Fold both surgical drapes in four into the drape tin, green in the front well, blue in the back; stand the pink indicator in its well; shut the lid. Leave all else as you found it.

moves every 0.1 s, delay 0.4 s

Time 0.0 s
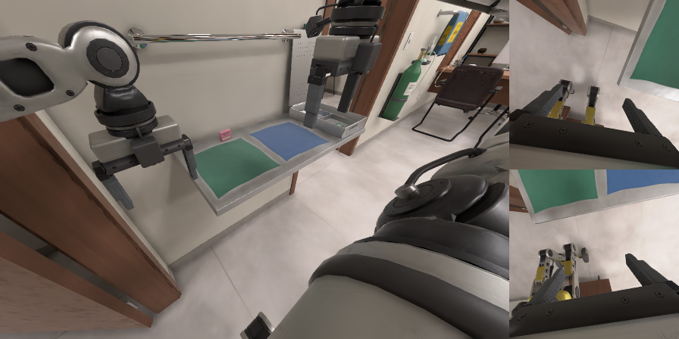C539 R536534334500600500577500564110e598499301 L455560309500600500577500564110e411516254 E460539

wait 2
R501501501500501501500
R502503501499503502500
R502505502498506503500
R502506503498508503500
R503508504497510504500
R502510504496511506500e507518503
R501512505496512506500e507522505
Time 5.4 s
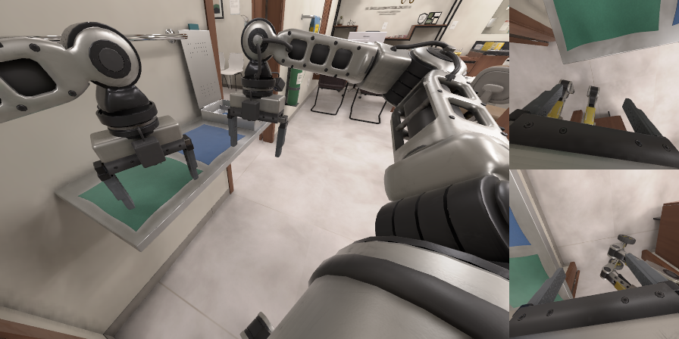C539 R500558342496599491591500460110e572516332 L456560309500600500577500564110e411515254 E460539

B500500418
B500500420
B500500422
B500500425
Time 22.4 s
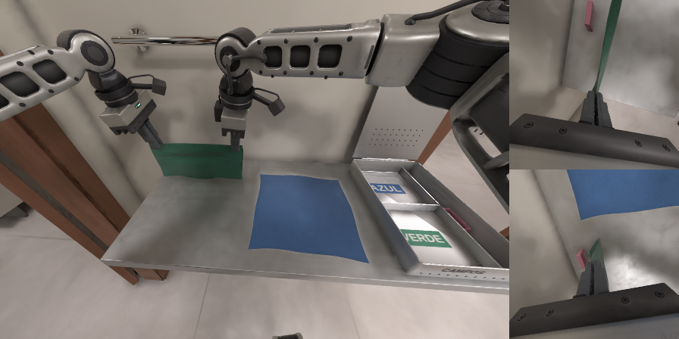C539 R487560347489597520495520402003e559505306 L435560350513597519494520402002e392526280 E494539

R500504495e501496499 L500503495
R500508488 L500508488
R499513479 L499514480
R499518473 L499518474
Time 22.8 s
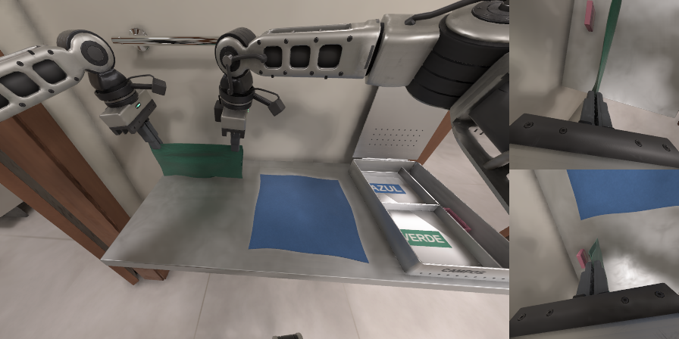C539 R487560347489597520495520402003e559505306 L434560350513597519494520402002e392526280 E494539

R499520471 L498520470
R499521470 L498522469500500500500
R498523470 L498522470
R499523470 L499523471
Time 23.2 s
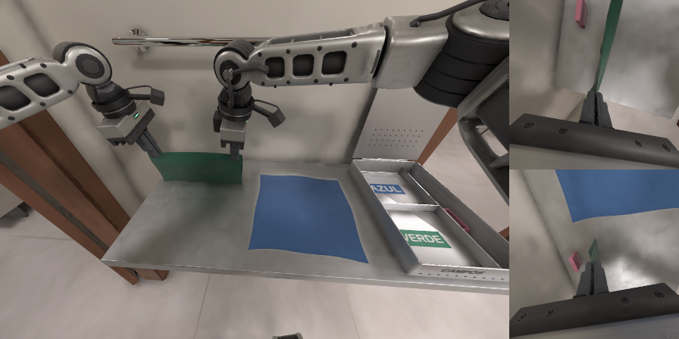C539 R487565339489597520495520402003e561504306 L434565342513597519494520402002e387529275 E494539

R499523471 L499523471
R498523471 L498523471
R498523471 L498523471
R499523472500500500506 L498523472500500500506
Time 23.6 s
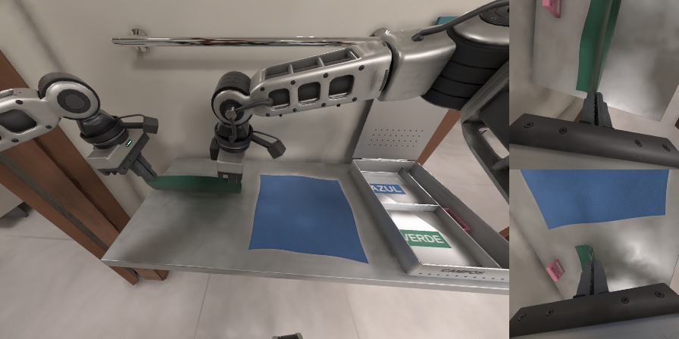C539 R486575326489597521495520402003e562506306 L433575329513597519494520402002e380534265 E494539

R499520474 L499520474
R498516477500500500523 L499516477499500500522
R499506484499500500500e494498500 L499506483498500500500
R500496490497500500500 L499496490497500500500
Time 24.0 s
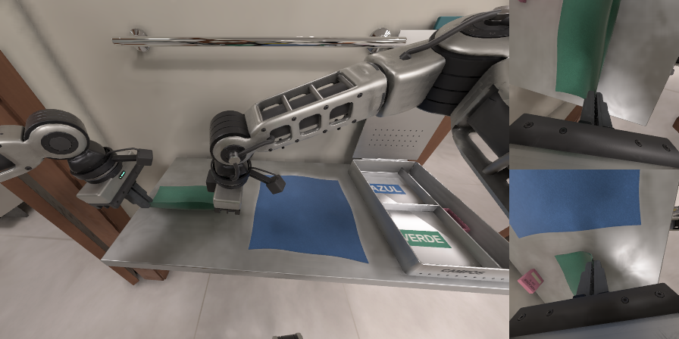C539 R485584315489597521495520402004e560507307 L433584318513597519494520402002e376536257 E494539

R499485495494500500500 L498484494494500500500
R497479498492498500508 L496477496492500501503
R492482504494488499500 L491478498494500501500
R488490508497476497509 L485483498496500500503
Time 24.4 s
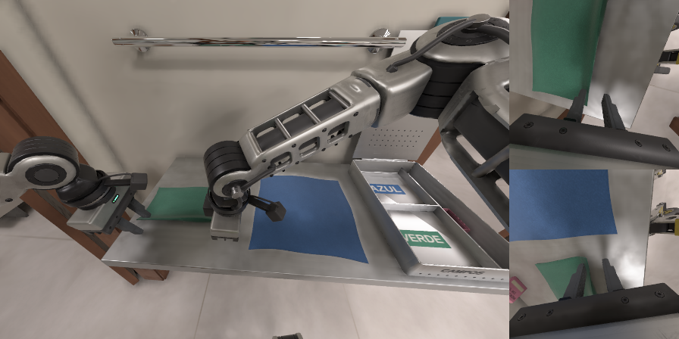C539 R485588306489598519494518402031e557508307 L432588309513598517494518402029e373537250 E494539

R484496510499470496500 L480486498497500500500
R482498512500469496509 L479487499498500500503
R482498513500468497500 L479489499498500500500
R482499513500468497509 L478489499498500500503
